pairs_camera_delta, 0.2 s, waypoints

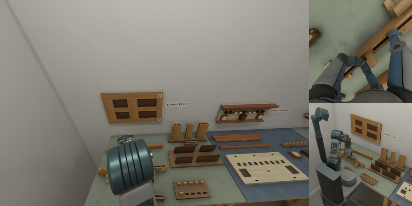R -138 421 676, -1 80 60, -5 -60 80, 0, tips 0 -7 155, 98 0 156, 0 12 157, -98 0 156. Base. Camera 785, 0 -86 -52

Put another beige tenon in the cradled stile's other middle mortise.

position x=+1 y=+16 z=+7 rotation rx=-0.5 ry=+0.2 rz=-0.2 thumb thumb_x=+0 thumb_y=+35 thumb_z=-29 index index_x=+0 index_y=+0 index_z=+0 middle middle_x=+0 middle_y=-49 middle_z=-52 ring ring_x=+0 ring_y=+0 ring_z=+0 | base forward=+0 left=+0 turn_left=+0.0
